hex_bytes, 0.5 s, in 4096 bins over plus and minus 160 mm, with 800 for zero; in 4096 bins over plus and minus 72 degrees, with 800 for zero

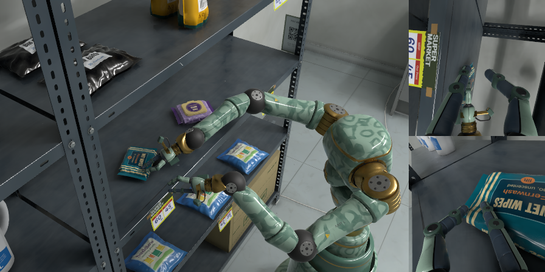R -177 922 946, -85 31 -44, -39 19 90, 13, tips 0 -15 96, 0 9 103. L -88 875 819, -96 24 14, -24 -97 3, 15, tips 0 14 96, 0 -12 104. Camera 953, 0 64 77, 100 0 0

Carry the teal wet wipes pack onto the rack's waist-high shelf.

74178162C8C97D57BBD448008008008008008007F8801801800800800D1F800800800800800800
